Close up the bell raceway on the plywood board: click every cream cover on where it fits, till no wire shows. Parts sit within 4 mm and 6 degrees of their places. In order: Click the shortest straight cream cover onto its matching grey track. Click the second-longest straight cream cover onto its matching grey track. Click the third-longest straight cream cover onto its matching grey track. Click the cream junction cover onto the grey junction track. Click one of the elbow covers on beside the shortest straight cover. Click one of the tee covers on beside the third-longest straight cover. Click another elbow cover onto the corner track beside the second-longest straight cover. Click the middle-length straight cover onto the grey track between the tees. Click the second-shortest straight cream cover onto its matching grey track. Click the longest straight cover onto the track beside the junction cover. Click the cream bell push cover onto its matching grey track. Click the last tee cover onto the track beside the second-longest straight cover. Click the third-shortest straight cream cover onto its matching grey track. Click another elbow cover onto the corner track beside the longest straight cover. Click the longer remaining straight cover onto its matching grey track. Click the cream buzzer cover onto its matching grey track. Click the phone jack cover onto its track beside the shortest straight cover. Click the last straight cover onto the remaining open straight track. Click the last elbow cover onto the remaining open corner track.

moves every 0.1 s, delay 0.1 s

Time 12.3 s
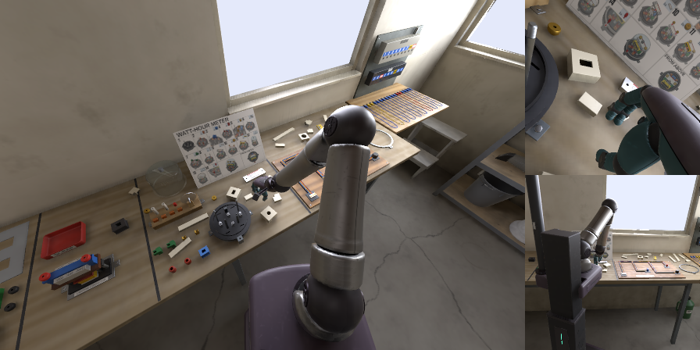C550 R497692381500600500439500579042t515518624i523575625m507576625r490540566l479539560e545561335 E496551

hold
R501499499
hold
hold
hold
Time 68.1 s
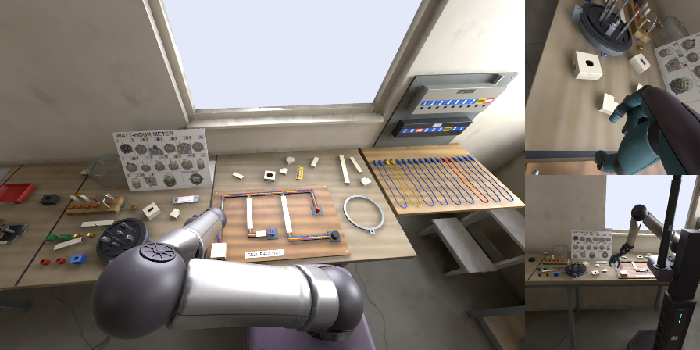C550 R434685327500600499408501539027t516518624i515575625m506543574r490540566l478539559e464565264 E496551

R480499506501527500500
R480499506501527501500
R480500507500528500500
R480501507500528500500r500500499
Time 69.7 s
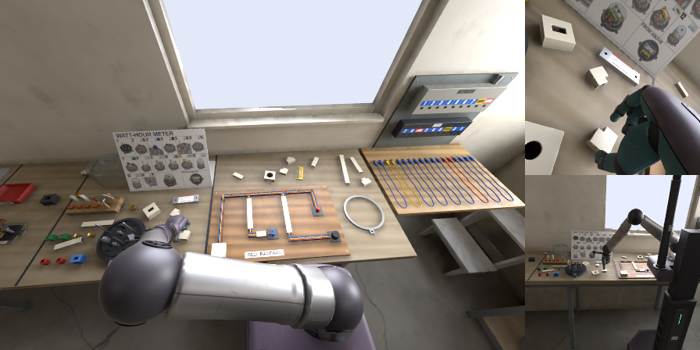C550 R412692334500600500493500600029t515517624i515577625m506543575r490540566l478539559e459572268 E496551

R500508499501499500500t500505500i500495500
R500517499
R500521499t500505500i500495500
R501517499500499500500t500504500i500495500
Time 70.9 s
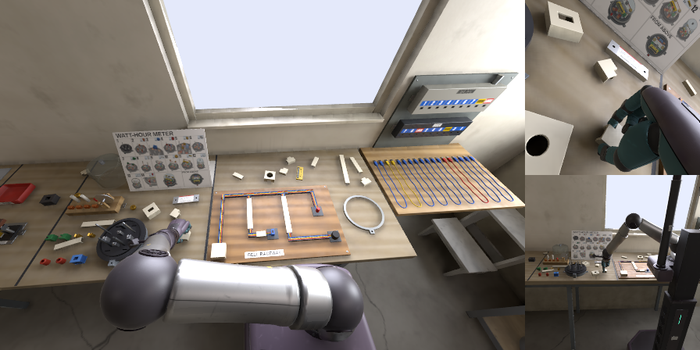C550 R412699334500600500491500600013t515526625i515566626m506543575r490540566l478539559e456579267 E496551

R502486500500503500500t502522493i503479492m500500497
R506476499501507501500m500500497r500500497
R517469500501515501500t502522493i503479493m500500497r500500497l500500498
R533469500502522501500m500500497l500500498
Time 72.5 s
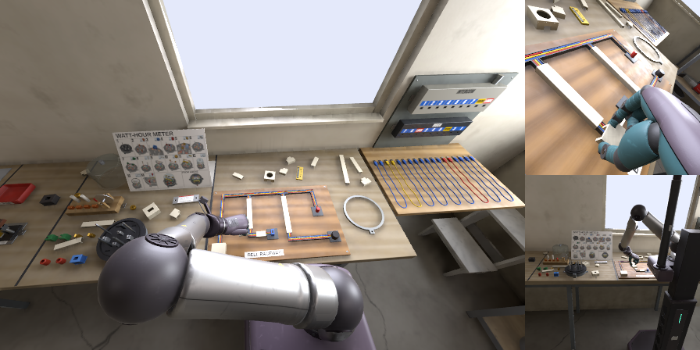C550 R479686337507599511595490531011t515528624i515564625m507545563r490542556l478542551e463566268 E496551

R515513500501511499500
hold
hold
hold
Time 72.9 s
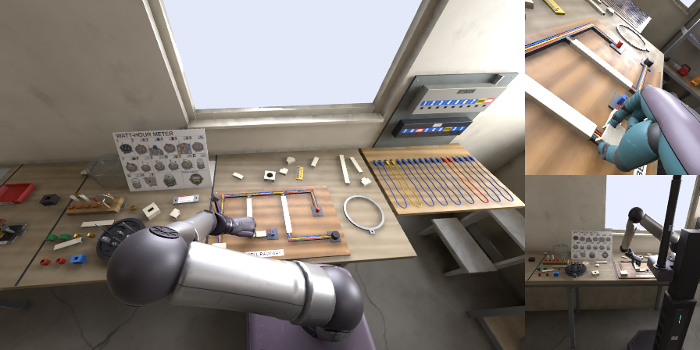C550 R485690337510599511598488518011t515528624i515564625m507545563r490542556l478542551e461570272 E496551

R502501499499498500500
R503502500498497500500
R503506500
R502508500
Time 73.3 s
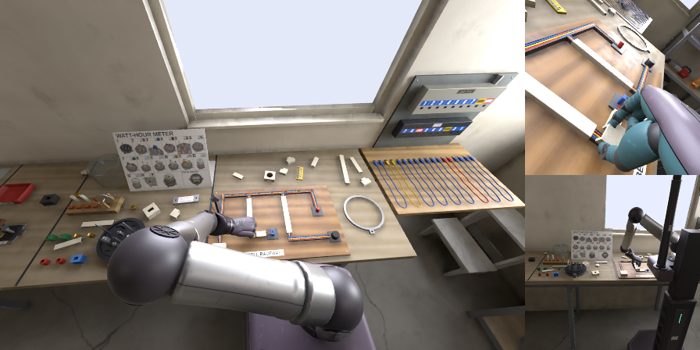C550 R485690337510599510597488520011t515528624i515564625m507545563r490542556l478542551e461571273 E496551

R501509499
R501508499
R502505501
R503502502
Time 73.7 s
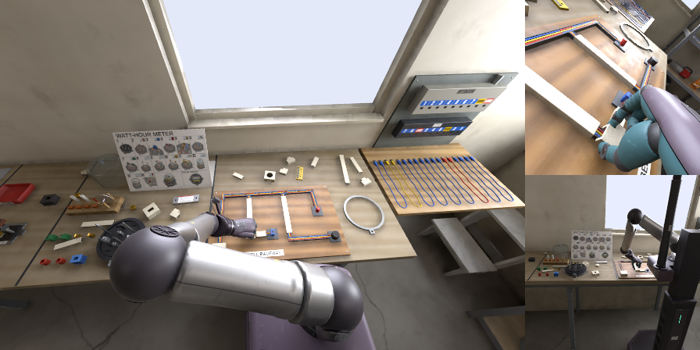C550 R485694337510599509597488520011t515528624i515564625m507545563r490542556l478542551e459573274 E496551

R504500503
R504500503
R504501503498500502500
R503502502495500505500
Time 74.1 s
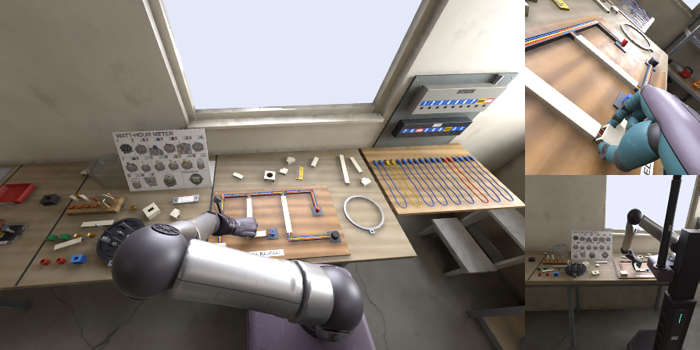C550 R486694338510599509597489520011t515528624i515564625m507545563r490542556l478542551e459573275 E496551

R503502502493500506500
R502503501493500506500
R502506500495500505500
R501508499496500503500
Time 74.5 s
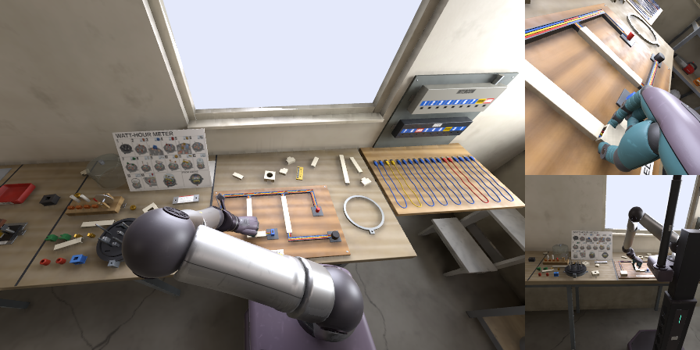C550 R486695338503600502598497521011t515528624i515564625m507545563r490542556l478542551e461570280 E496551

R501506499
hold
hold
R501501499t501516495i502484495r500501500
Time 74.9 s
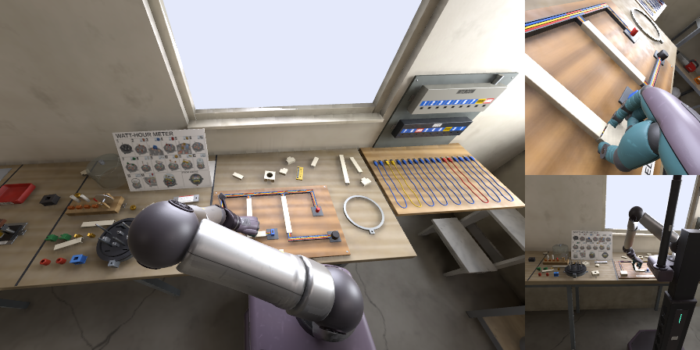C550 R486697338501600499598499521011t516528624i515564625m507545563r490542556l478542551e462570284 E496551

R501499499t500506499i501494499
Rt500499500i500501500r500499500
R501498499t500497500i500503500r500499500
R501493499t500495500i500505500
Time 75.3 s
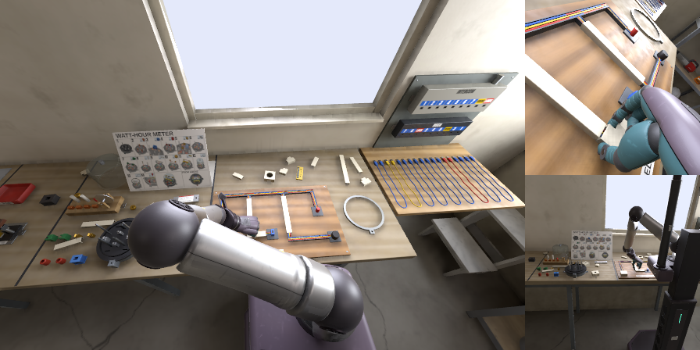C550 R486696338501600499598499521014t515527625i515565626m507545563r490542556l478542551e463570284 E496551

R501487499t500489500i500513500m500499505r500499504l500498504
R501485499t500491500m500498507l500499503
R500487498500500501500t500495500i500507500m500498508r500499507l501498506
R495491494500500505500i500501500m500500506l501499502
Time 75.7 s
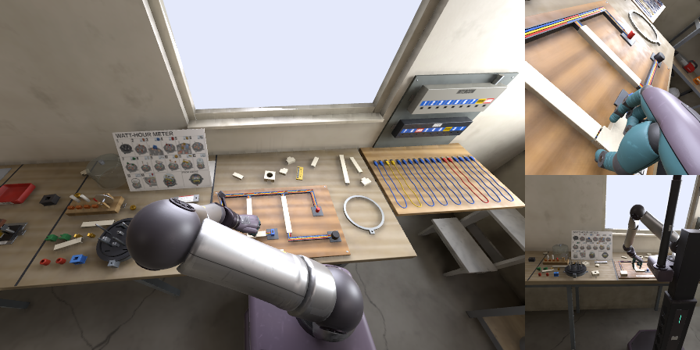C550 R486692338501600499598499521028t515517624i515577626m507543568r490541560l478541554e464567282 E496551

R489495490499500509500m500501505r500500504l500500502
R485497486498500512500i500499500r500500502l500500502
R485498485498500512500r500500502
R489498489499500509500
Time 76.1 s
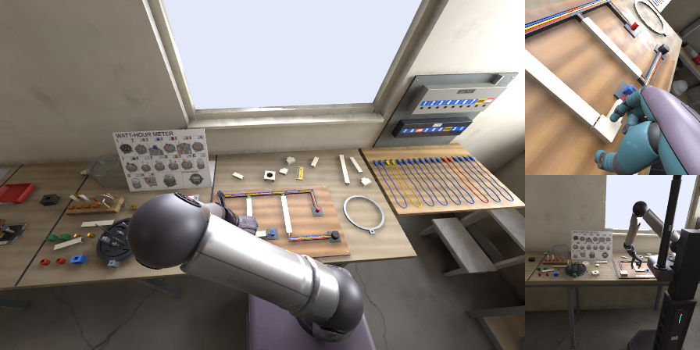C550 R482691335491600498597510521028t515517624i515577626m507544574r490540565l478540557e467562282 E496551

Rr500500501l500500502
hold
hold
Rl501499501
R501500499
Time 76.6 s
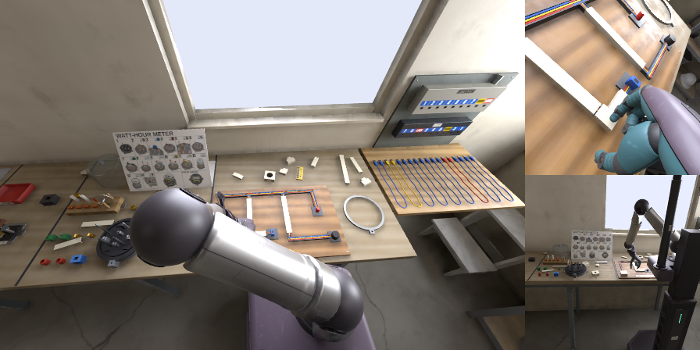C550 R479690333485599497597516521028t515517624i515577626m507544574r490540566l478539559e470559282 E496551

R501503499
R501506499
R501509500
R501512500
R500515499
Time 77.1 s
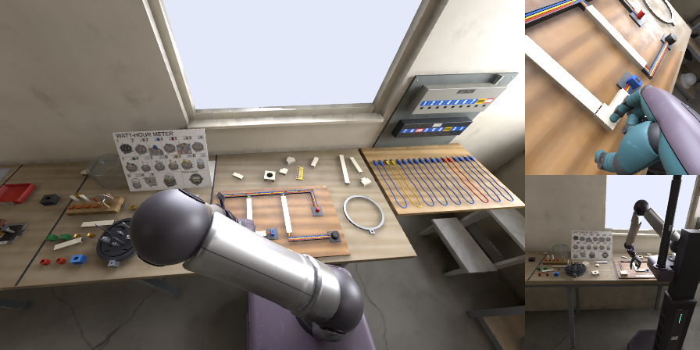C550 R480692333485599497597515521028t515517624i515576625m507544574r490540566l479539560e469560282 E496551

R499518499
R497517499i500504501
Ri500506502
R496516499498499503500i500508503
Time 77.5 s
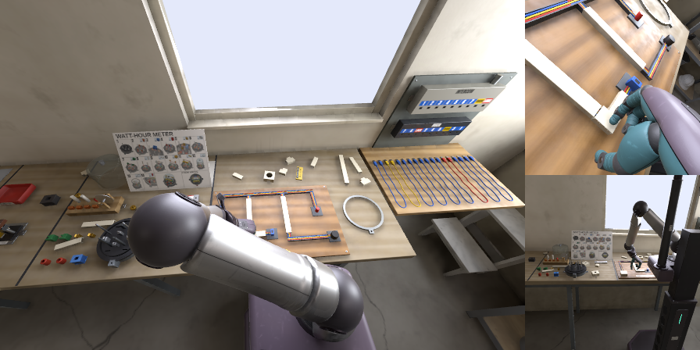C550 R480693334487599498597513520025t515517624i515571623m507544574r490540566l479539560e466562283 E496551

Ri500509503
Ri500510503
R495514499t500499500i500513504
R496505499i500514504
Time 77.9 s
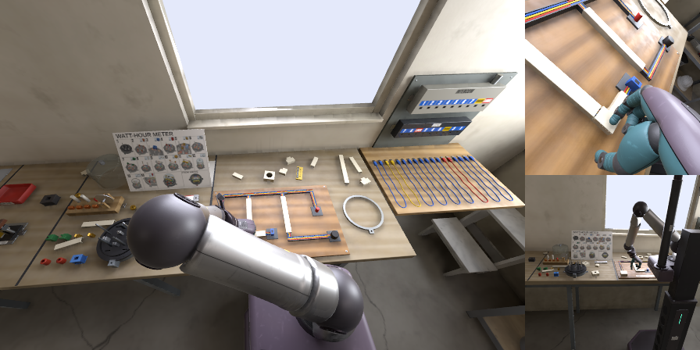C550 R480693334488599498597512520025t515517624i515571623m507544574r490540566l479539560e466563283 E496551

R496495499i500515504
R499486500498498504500i501515502
R505477505499496502500e519478501
R514474521500490501500i500499499e519479507
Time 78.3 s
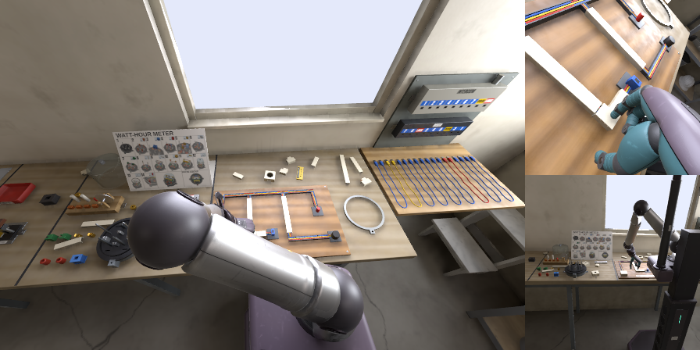C550 R480690333486599497597514522033t515516624i516586627m507544574r490540566l479539560e469560281 E496551

R522479537500483500500i499492499
R530488553500477499500i499491499
R534495562501474498500
R536499566502473498500
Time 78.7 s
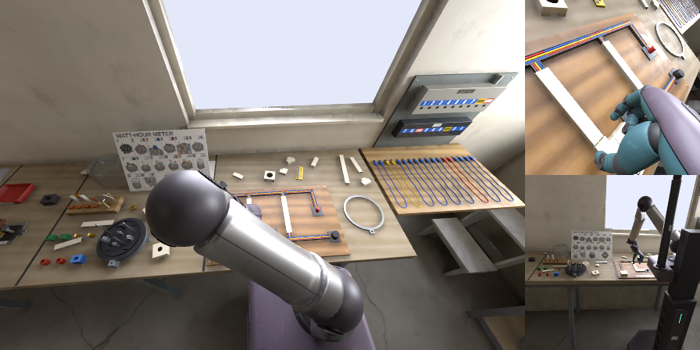C550 R487683347488599494590514542030t515516624i515579626m507544574r490540566l479539560e475554286 E496551

R538500566502473498500i500499499
R538500566502473498500
R538501566503473498500
R538502566503473498500
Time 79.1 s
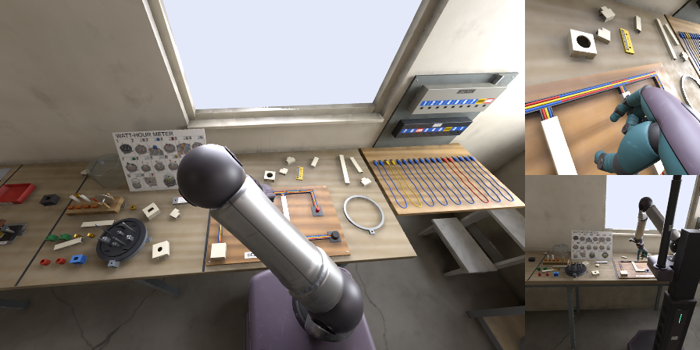C550 R500684370492599492572511569029t515516625i515577625m507544574r490540566l479539560e480556300 E496551

R538502567503473499500
R538503567503472499500
R538503567503472499500
R537504566503473499500
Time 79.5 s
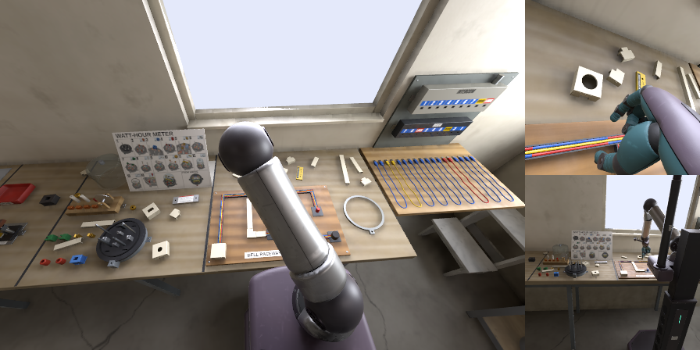C550 R513685393497600492545508589029t515516625i515577625m507544574r490540566l479539560e492559318 E496551

R537505566503473500500
R537506566503473500500
R538506566504473501500
R537506565504473501500e616542529
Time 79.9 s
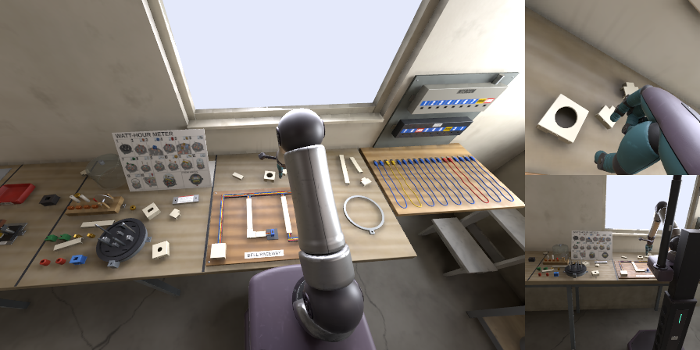C550 R526687416500600494514506599029t515516625i515577625m507544574r490540566l479539560e520563335 E496551

R536505564504474501500e614557520
R534503560504476502500e599569512
R532502554504479502500e578576507
R527504542503483502500
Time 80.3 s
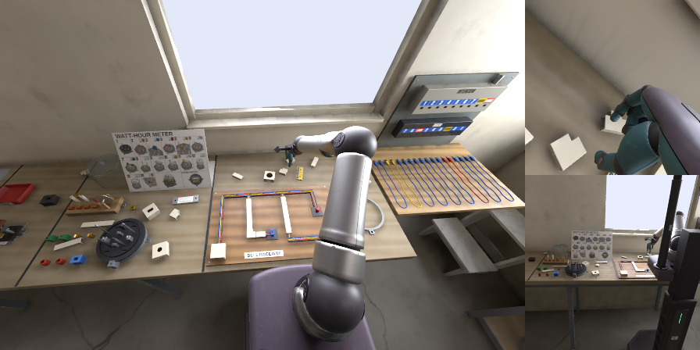C550 R537690438501600498483503598029t515516625i515577625m507544574r490540566l479539560e558580343 E496551

R520508530502487502500
R512507517501492501500
hold
hold
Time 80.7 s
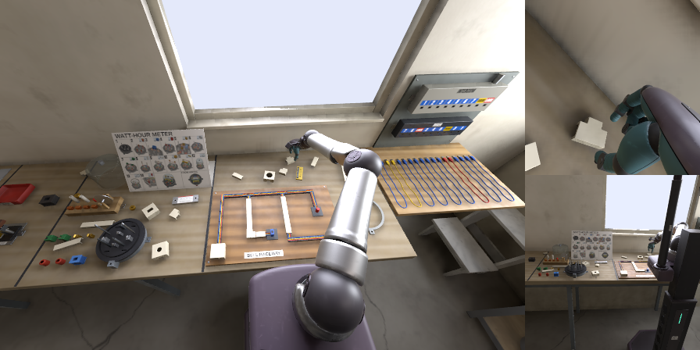C550 R544692448500600499469501595029t515516625i515577625m507544574r490540566l479539560e571601345 E496551

hold
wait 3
R498500498
hold
hold
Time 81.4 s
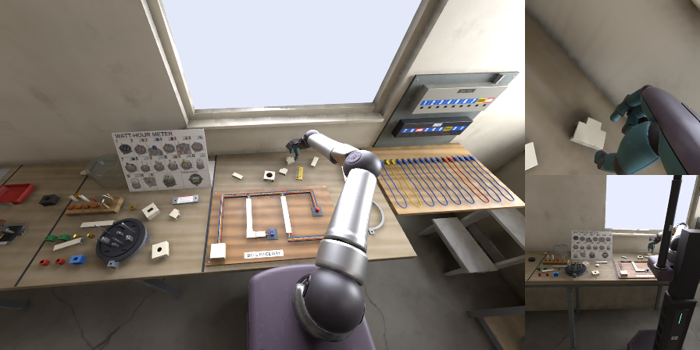C550 R544692448500600500468500595029t515516625i515577625m507544574r490540566l479539560e571602345 E496551

hold
R500509499t500505500i500496500
R500517499501500500500
R500521499i500496500
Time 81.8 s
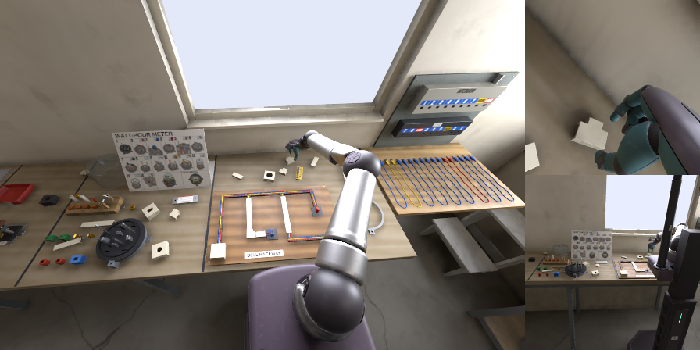C550 R544693448500600500468500595027t515518625i515576625m507544574r490540566l479539560e571602345 E496551

R501517499t500504500i500496500
Rt500504500i500496500
R500504498t500504500i500496500
R500500499t500505500i500496500
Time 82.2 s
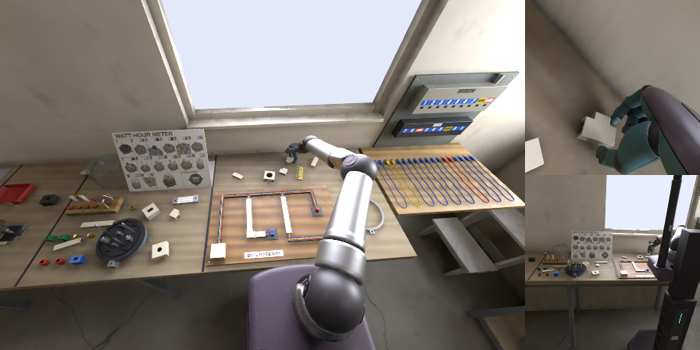C550 R544699448500600500468500595019t516523625i515571625m507544574r490540566l479539560e571607346 E496551

Rt500505500i500496500
Rt499505500i500496500
Rt499505500i500496500
R500498499t500504499
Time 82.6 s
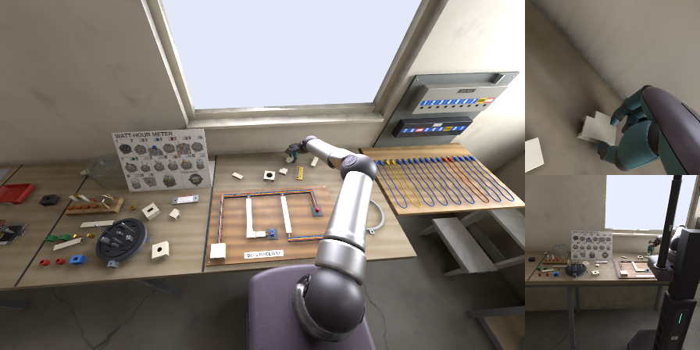C550 R544699448500600500468500595013t515528625i515568625m507544574r490540566l479539560e571607346 E496551

R499496499t502511497i502489497m500500498r500500498l500501498
R498488497500496500500t502519494i503481494m500500497r500500497l501500497
R494480494500491501500t502520493i503479493m500500497
R487479486501482501500t502521493i503479493m500500497r500500497l501500497
